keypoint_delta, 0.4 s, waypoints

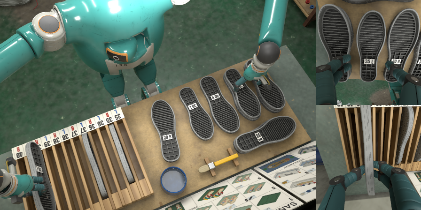R -394 890 78, 7 100 -1, 92 -7 39, 5, tips 0 -12 144, 12 11 145, -12 10 145. L 336 1009 495, -1 100 1, -92 0 -39, 80, tips 0 49 145, 12 -48 147, -12 -48 147. Base. Camera 1118, -2 93 38, 100 2 0

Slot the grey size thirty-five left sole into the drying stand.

R464535482484499493474503488t500518490i500488494m500487494 L500500500500501500500500500t500500500i500500500m500499500 B500500500
